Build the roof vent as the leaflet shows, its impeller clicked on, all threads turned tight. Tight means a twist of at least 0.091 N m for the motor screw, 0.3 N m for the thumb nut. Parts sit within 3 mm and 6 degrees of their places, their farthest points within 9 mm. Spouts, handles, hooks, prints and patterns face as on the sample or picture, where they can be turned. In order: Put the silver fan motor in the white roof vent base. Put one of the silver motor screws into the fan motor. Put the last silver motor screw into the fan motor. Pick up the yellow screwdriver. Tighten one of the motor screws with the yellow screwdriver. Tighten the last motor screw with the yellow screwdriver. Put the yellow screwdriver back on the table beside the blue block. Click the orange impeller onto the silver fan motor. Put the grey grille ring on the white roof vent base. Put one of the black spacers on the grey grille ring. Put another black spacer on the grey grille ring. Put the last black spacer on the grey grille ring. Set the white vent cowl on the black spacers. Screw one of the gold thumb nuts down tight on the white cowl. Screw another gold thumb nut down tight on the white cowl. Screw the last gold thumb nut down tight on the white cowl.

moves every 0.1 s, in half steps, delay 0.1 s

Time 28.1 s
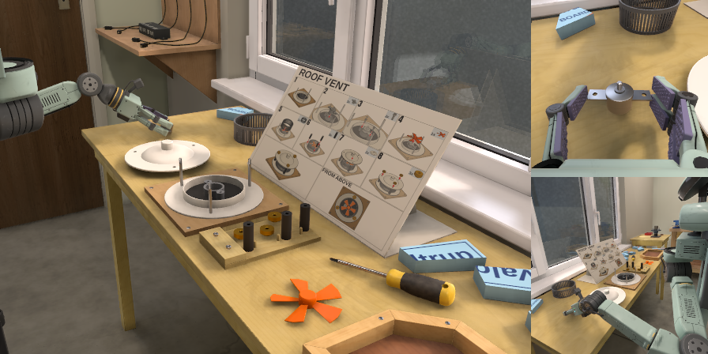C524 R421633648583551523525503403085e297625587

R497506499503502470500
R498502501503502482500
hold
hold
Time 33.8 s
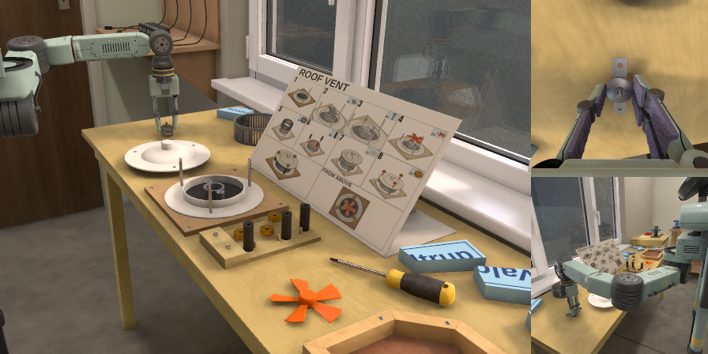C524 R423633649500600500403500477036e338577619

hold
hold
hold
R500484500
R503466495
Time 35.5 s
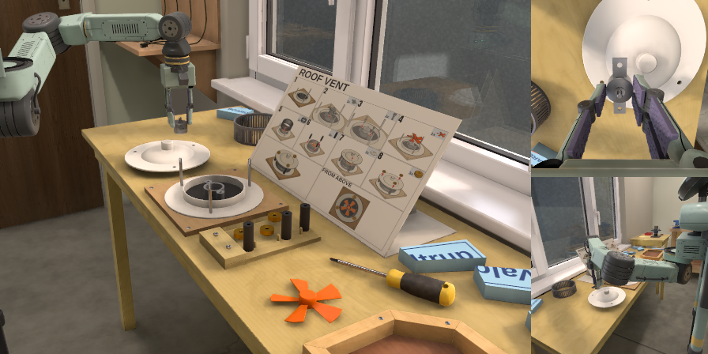C524 R441616606500600501406500466036e353562618

R542496402500492500500
R543496400499492498500
R543498400499492498500e580504493
R543498404498492501500e586518493
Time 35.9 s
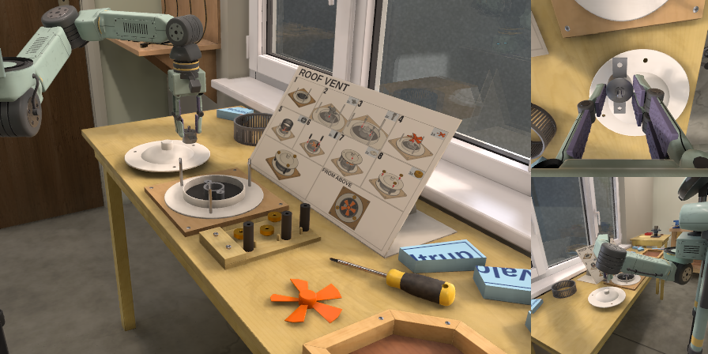C524 R451614582500600501409500460036e368557617

R542500402498492501500e587508484
R541500405500494500500e582490474
R542502402499494498500e584490467
R542504402499492498500e591516469
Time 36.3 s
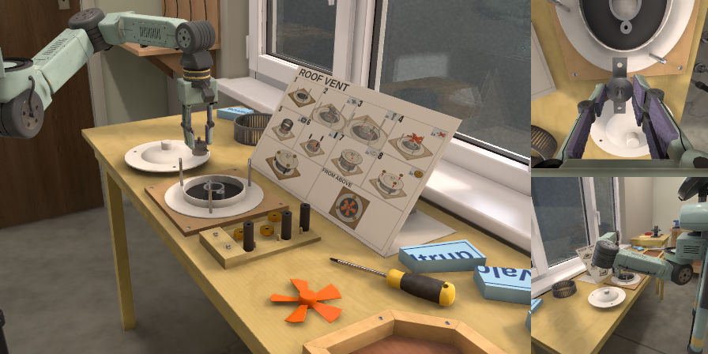C524 R459615563500600500411500455036e387558613

R539510407499492498500e588522467
R534514417500494500500
R522520445498496501500
R514524470
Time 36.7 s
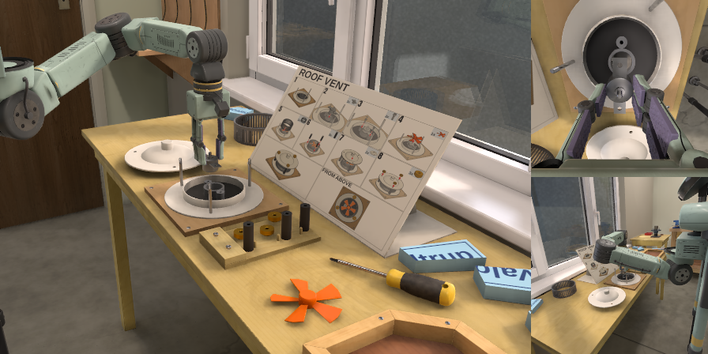C524 R469617541500600501414500450036e406560605

R506516492
hold
R498498501
hold
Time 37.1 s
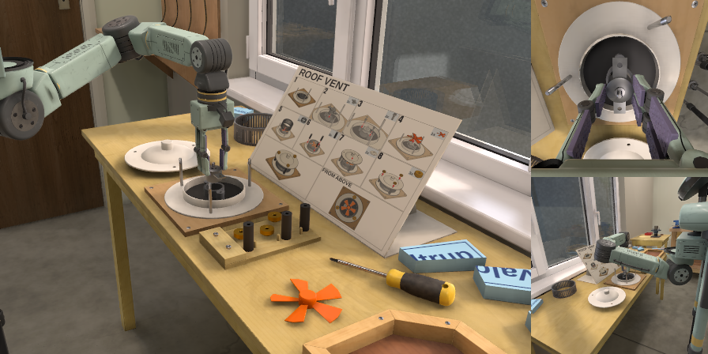C524 R471620537500600500414500449036e409562603

R500500500
R500506500
R500512500
R501514502
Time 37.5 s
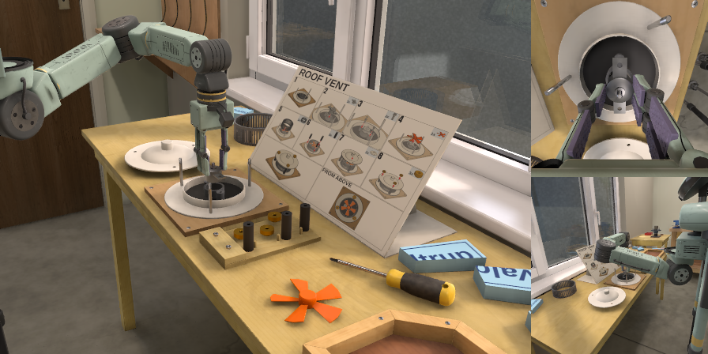C524 R470621537500600500414500449036e409562603

R501514502
R500514500
R500514500
R500518500
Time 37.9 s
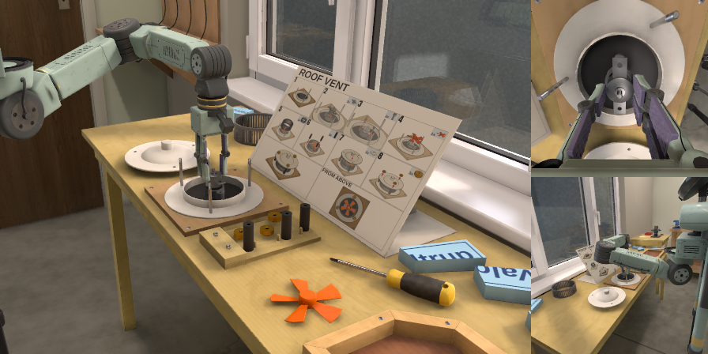C524 R470624537500600500414500449036e409563604

R500522500
R498520501
R498516501
hold
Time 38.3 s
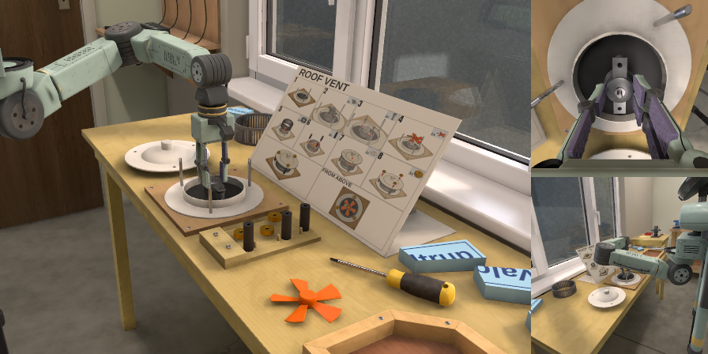C524 R470628537500600500414499449036e410565604

hold
hold
R502500499500500500511
hold
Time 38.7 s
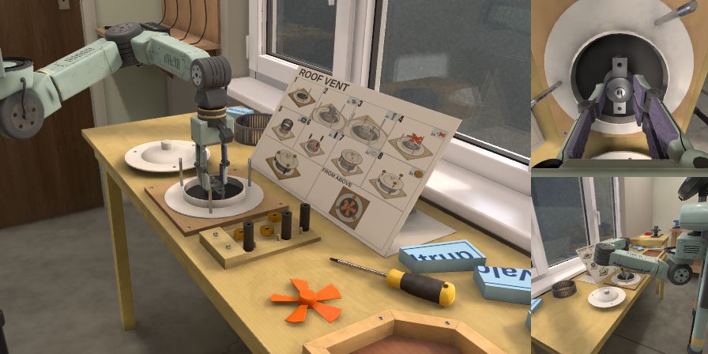C524 R470629537500600500414500449036e410566604

R500500500
hold
hold
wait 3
R500482500
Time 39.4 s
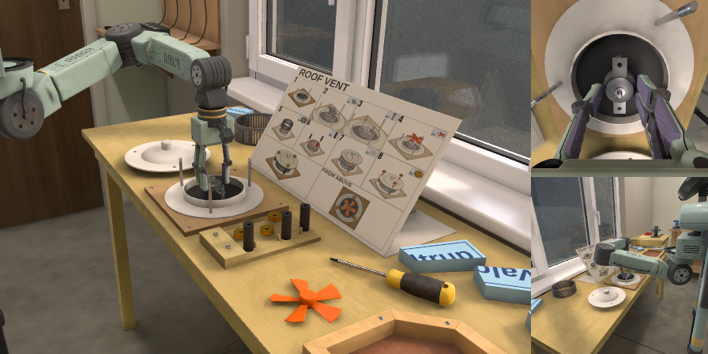C524 R470629537500600500414500449047e410566604

R500462500
R501442496502498499500
R500432487
R504438459500492500500
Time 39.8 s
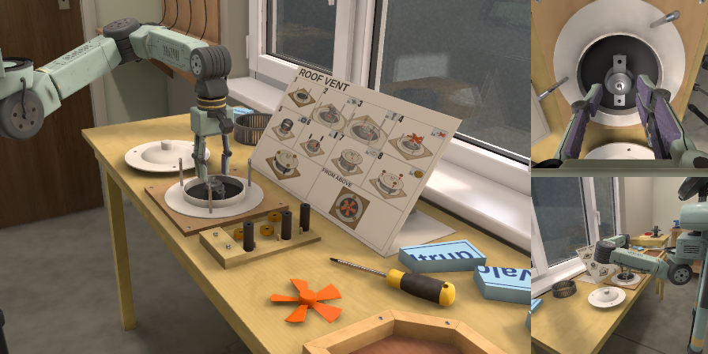C524 R470622537500600500414500448047e409562603

R506456429500486500500
R510482408500482500500e564508450
R508508403500482500500e569524448
R508526403500482500500
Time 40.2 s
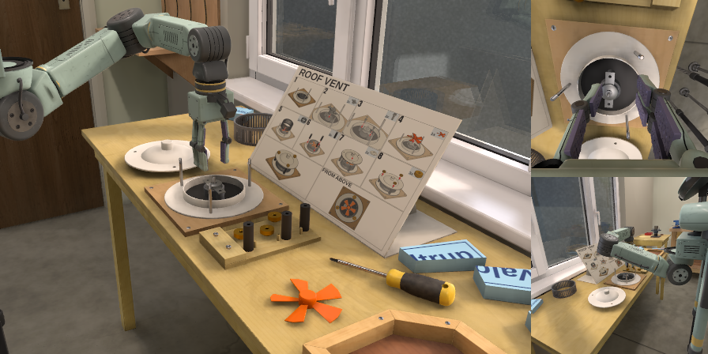C524 R472612523500600500419500441047e417558595

R508530403500482500500
R507534405497482499500
R509538411497482499500
R508542415500484500500
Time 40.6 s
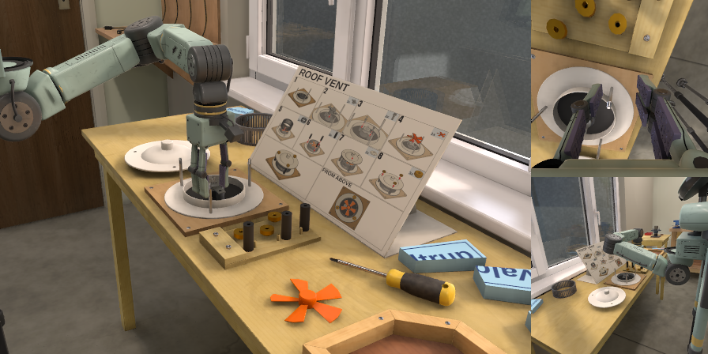C524 R473618502500600500428500430047e430559581

R508544426500486500500
R504538453499490498500
R502530474
R501518489497498499500
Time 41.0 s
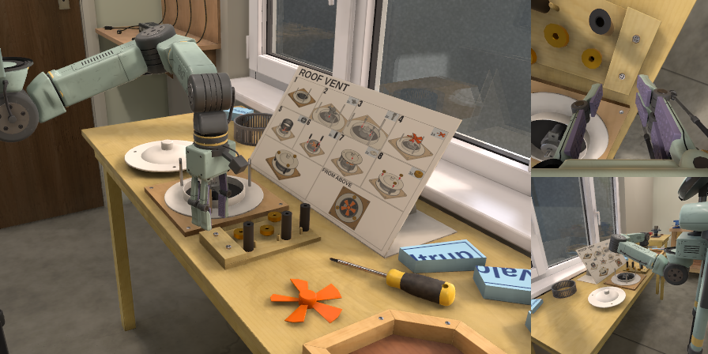C524 R475627486500600501436500423047e438562569

hold
hold
hold
R501508502500500500473
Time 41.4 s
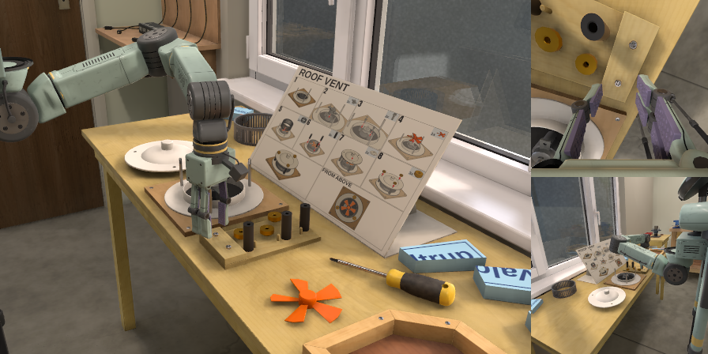C524 R475630485500600500437500422047e439563568

R501518504
R501520502
R501514502
R498506501
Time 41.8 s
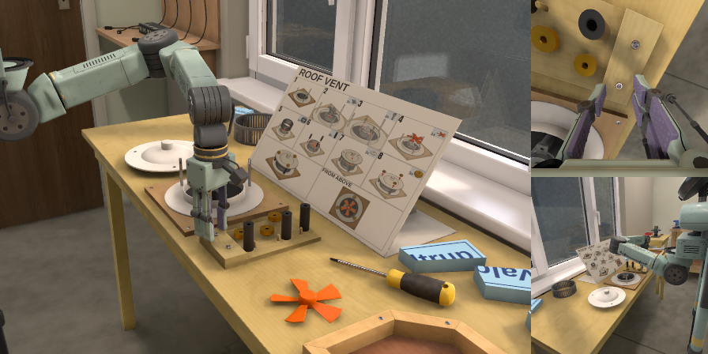C524 R475633485500600500437500422033e439564568

hold
R500502500
hold
R500502500500500500490
R500502500500500500490
R500502500500500500490
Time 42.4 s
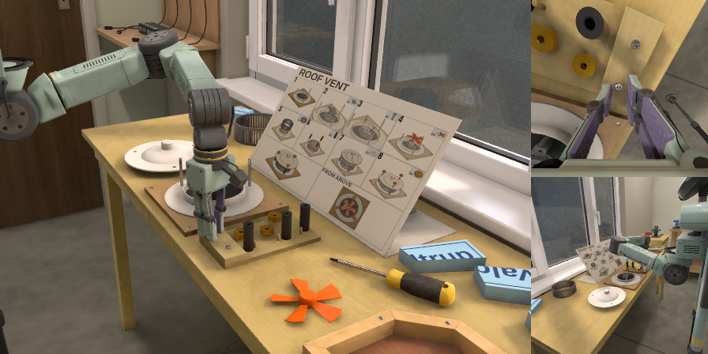C524 R475633485500600500437500422020e439565568

R500502500500500500483
hold
hold
hold
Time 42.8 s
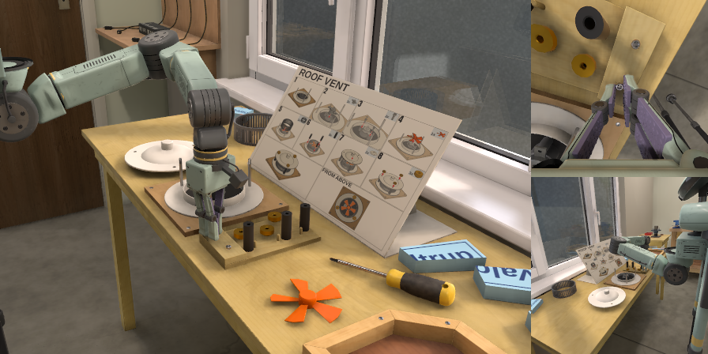C524 R475633485500600500437500422010e439565568

hold
hold
hold
R500484500
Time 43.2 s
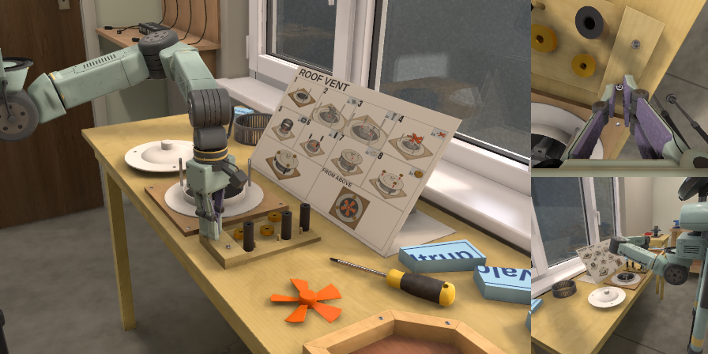C524 R475633485500600500437500422009e439565568

R501466504500496500500
R500450519500476500500
R497442537500452500500e480484528
R496444554500426500500e474492542
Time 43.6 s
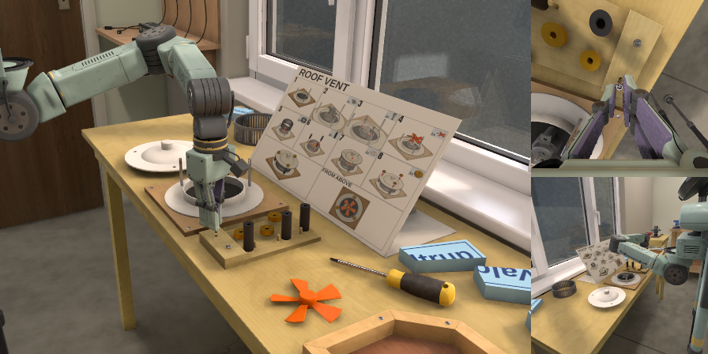C524 R475629486500600500440500420009e437561570

R497450570501404502500e465484549
R497456575501396502500e464490552
R497460575501394502500e459486549
R499468574501396502500e463498548
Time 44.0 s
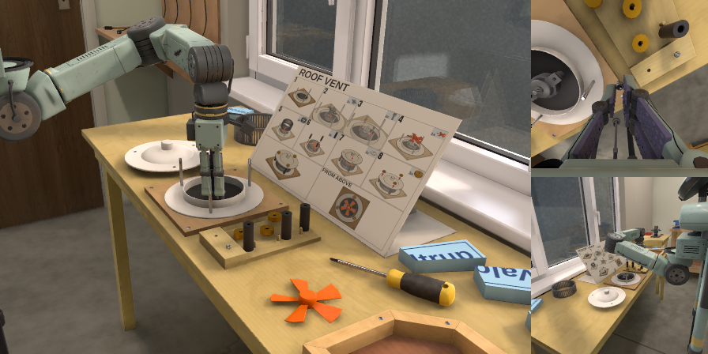C524 R474615501500600500506500400009e430559581

R501474575503396501500e462496544
R501490575502396499500e457486541
R501508573500400500500e459500543
R501540561500418500500e475528540
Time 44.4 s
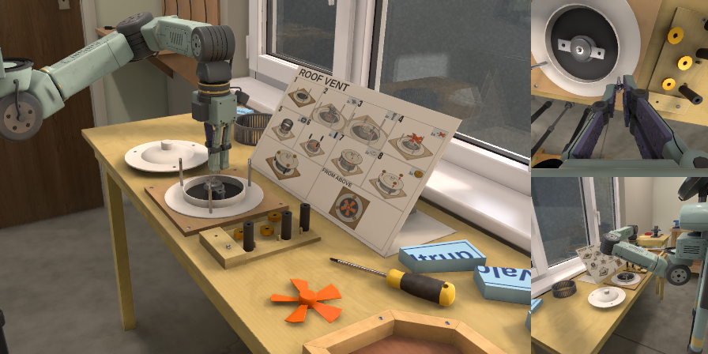C524 R474610516500600500568500427009e421557591

R503566543501442502500e486536530
R503564522500466500500e495528516
R501544508
R499522503502498499500
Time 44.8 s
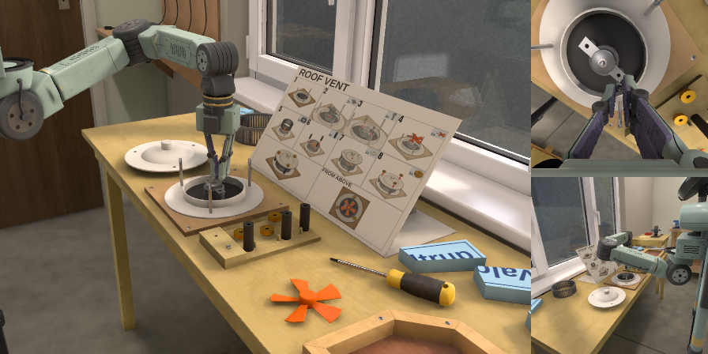C524 R475621528500600500597500475009e417563597

R500508500
hold
hold
R498504501
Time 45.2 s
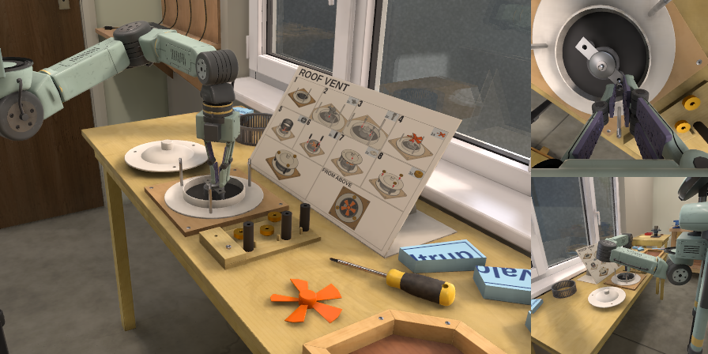C524 R475624528500600500597500476009e417564598

R497508499
R499510498
R500510500
R500512500
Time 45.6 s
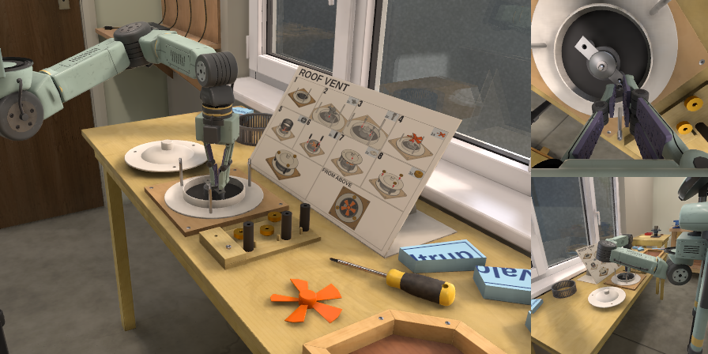C524 R474626528500600500597500476009e418565598

R500512500
R500512500
R500512500
hold
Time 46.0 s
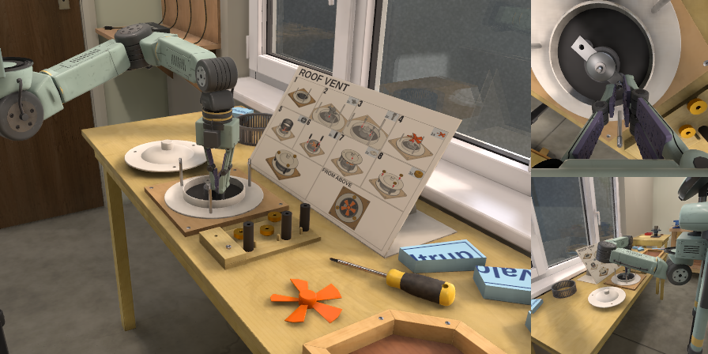C524 R474628528500600500597500475009e418566598

hold
hold
R500498500500500500510
R500498500500500500506
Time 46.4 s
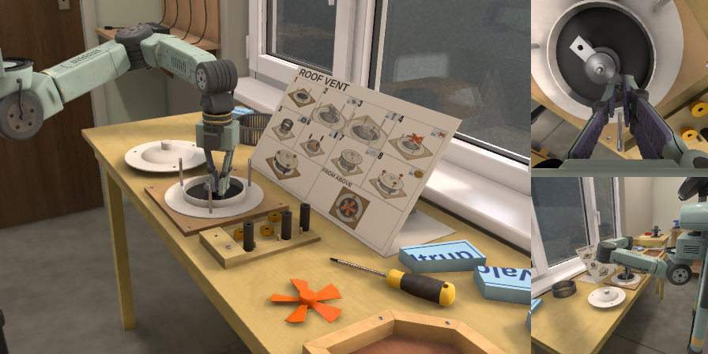C524 R474629528500600500597500476009e418566598

hold
R500500500
hold
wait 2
R500488500
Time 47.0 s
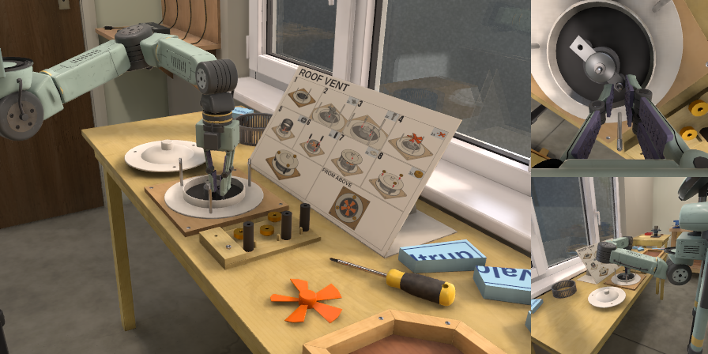C524 R474629528500600500597500476015e418566598

R500478500
R500474500
R500476500
R500486500
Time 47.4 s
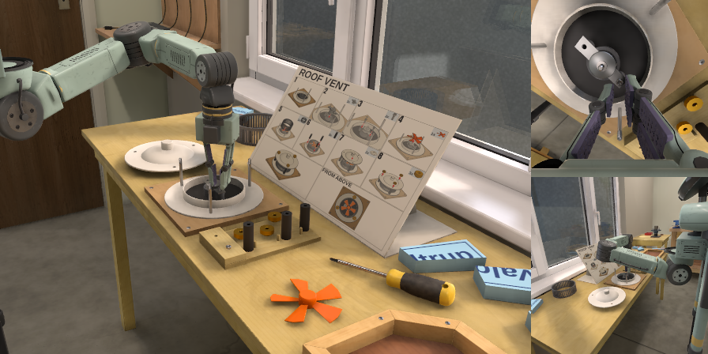C524 R474625528500600500597500476015e417564598

hold
hold
R501484497500502500505
R501466491500510500500
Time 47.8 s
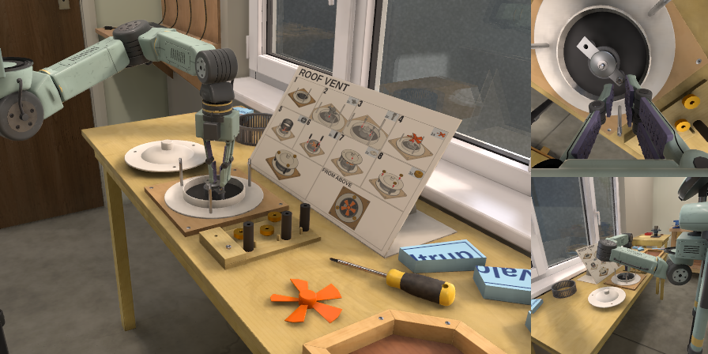C524 R474623528500600500597500475015e417563598

R503452472500530500500
R507450449500552500500
R511466429500576500500
R513486416500590500500e558520445
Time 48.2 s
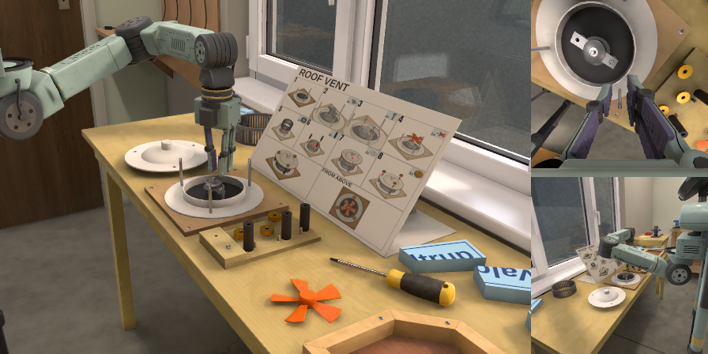C524 R475613520500600500586500448020e420560593

R513506412500592500500
R513516410500596500500
R513522412500598500500
R513526412500596500500
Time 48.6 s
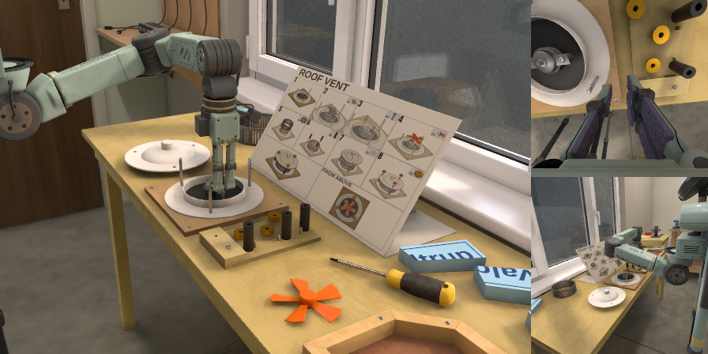C524 R478615500500600501531501405020e433565580

R513532410497596499500
R512536412497594499500
R511540423500584500500
R511540436499570498500
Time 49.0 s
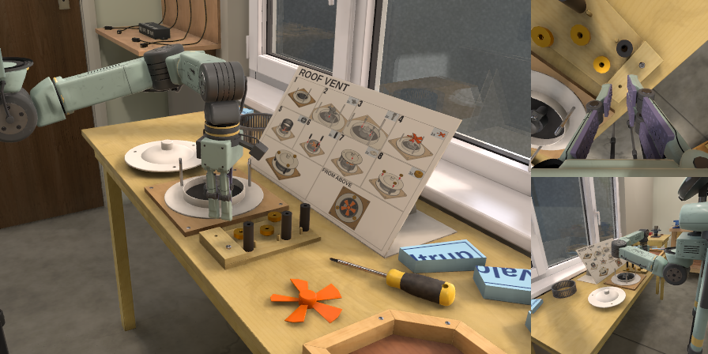C524 R480621484500600500470500405020e443571565

R505538458497546499500
R502532480497522499500
R502518493500508500500
hold
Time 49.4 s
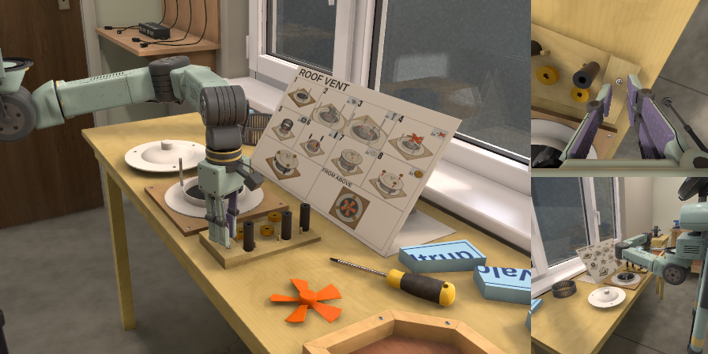C524 R482630474500600500437500422020e446576556

hold
hold
hold
R501510502
R501520502
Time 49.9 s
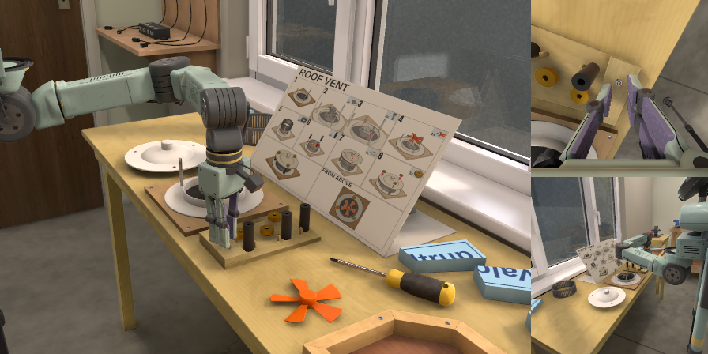C524 R482630474500600500437500423020e446576556

R500520500
R500514500
R500508500
hold
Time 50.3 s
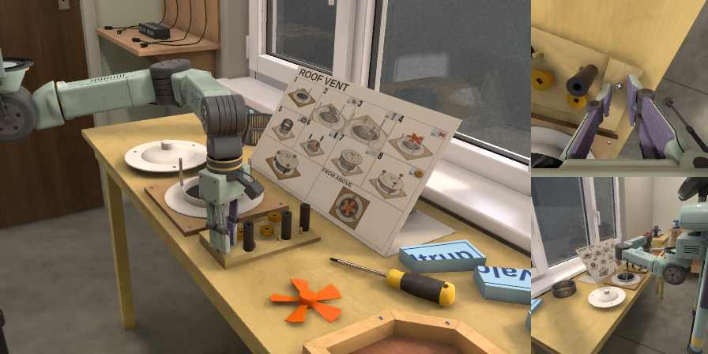C524 R482633474500600500437500423020e447578556

hold
R501504502500500500490
R501504502500500500490
R500504500500500500490
R500504500500500500491
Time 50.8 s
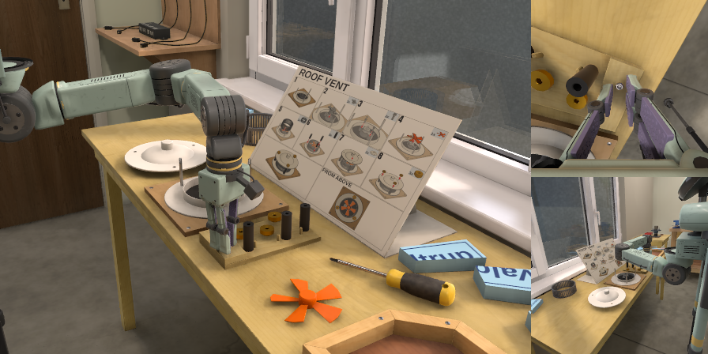C524 R482633474500600500437500423015e446578557

R500502500500500500489
hold
hold
hold
hold
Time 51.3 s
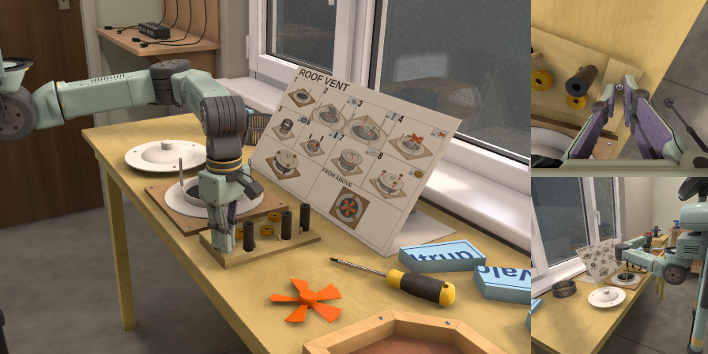C524 R482633474500600500437500423010e446578557

hold
hold
hold
hold
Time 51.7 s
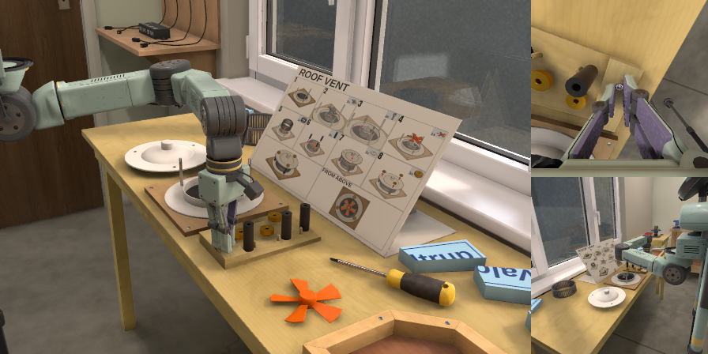C524 R482633474500600500437500423009e446578557

hold
R500486500
R499470503
R496450514500504500500e495484510
R493440532500506500500
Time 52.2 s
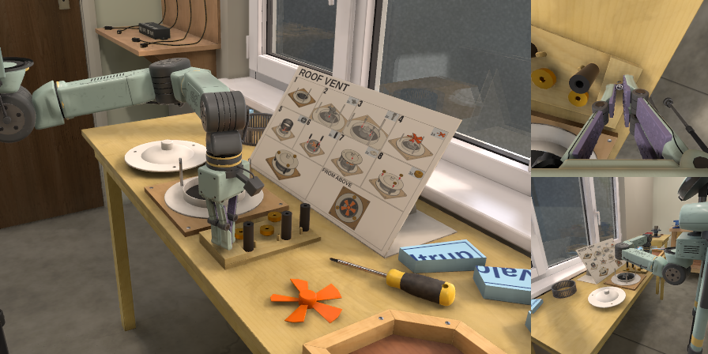C524 R482630474500600500437500423009e446577557

R487442557500510500500
R481450578500516500500
R479460591501518502500
R478466595501520502500e452468579
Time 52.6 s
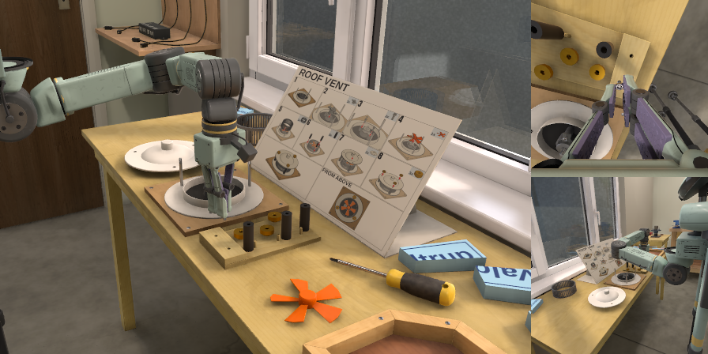C524 R480619483501600500432500427009e442572567

R478472595501520502500e447466576
R476476596503520501500
R477480598503520501500
R478482600501520502500e436486569
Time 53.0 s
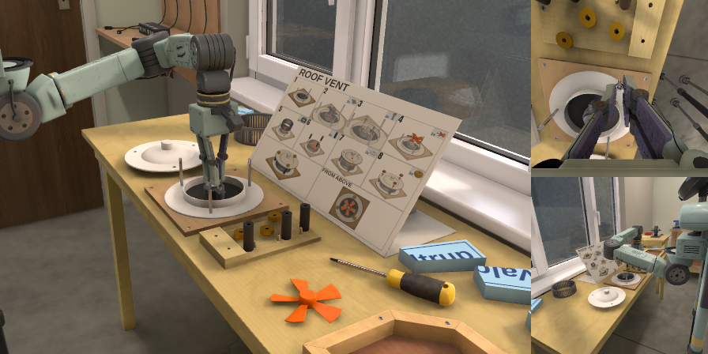C524 R474612506501600500421500439009e431567584

R477488598501520502500e427480568
R477496598500520500500e432496562
R477510598500520500500
R479526591501518502500e433512553
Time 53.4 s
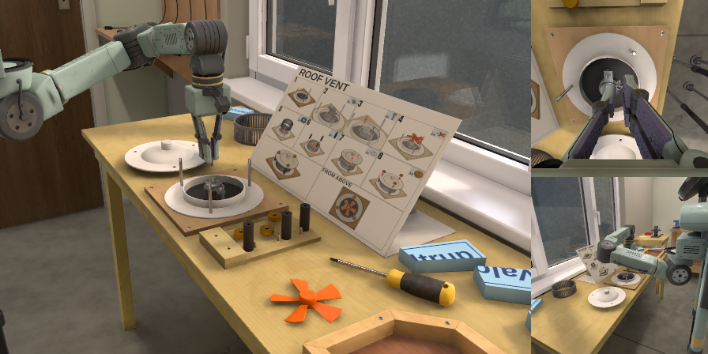C524 R470609525501600500413500450009e416565599

R484548573503514501500e443502537
R489564550502510499500e459514528
R493560525500506500500
R499542509
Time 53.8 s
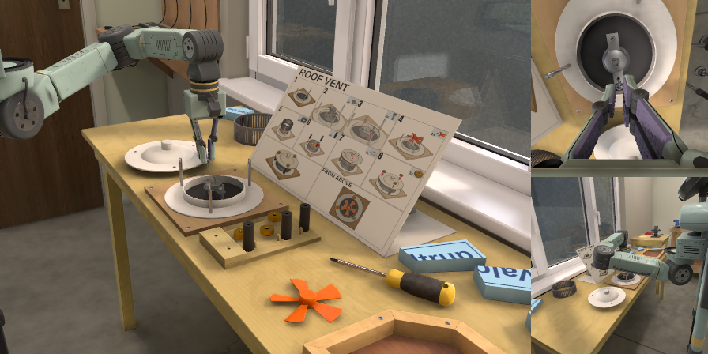C524 R466618544500600500408500462009e404569609

R501520502
R500506500
hold
hold
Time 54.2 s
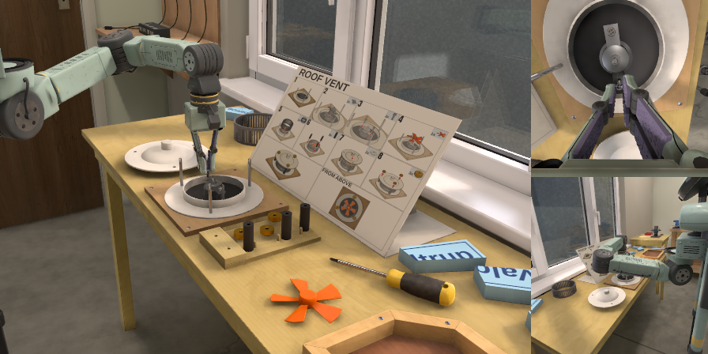C524 R466624545500600500407500463009e403571610

R500504500
R500508500
R500512500
R500512500
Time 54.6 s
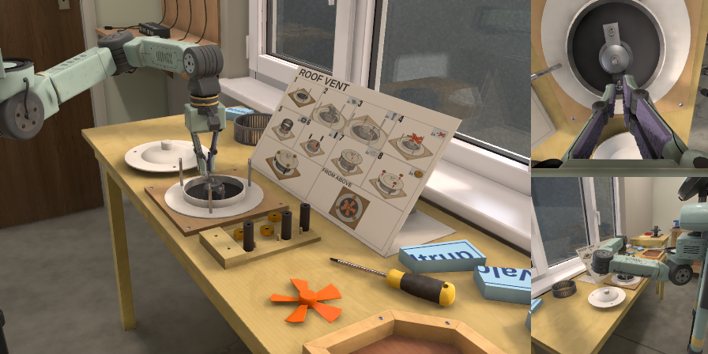C524 R466625545500600500407500463009e403572610

R500512500
R500512500
R500512500
R500510500
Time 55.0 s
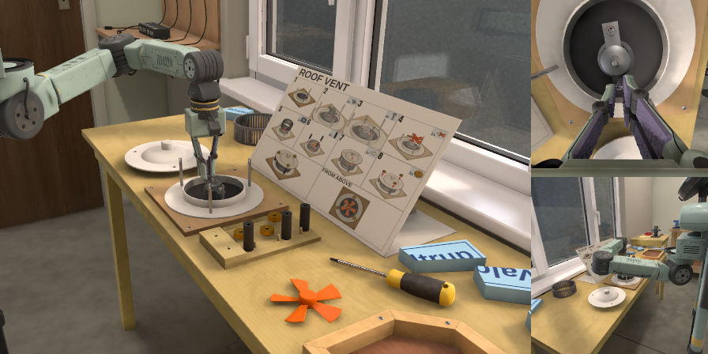C524 R466628545500600500407500463009e403573610

R500506500
hold
hold
R500500500500500500510
R500500500500500500506
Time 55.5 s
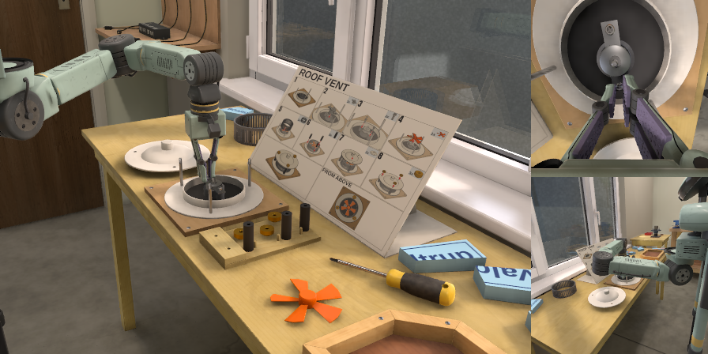C524 R466629545500600500407500463009e403574610

hold
hold
hold
hold
R500484500
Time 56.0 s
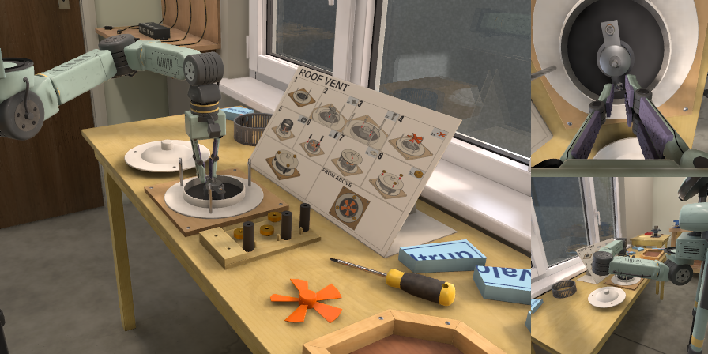C524 R466629545500600500407500463015e403574610

R500464500
R500446500
R500436500
R500444500
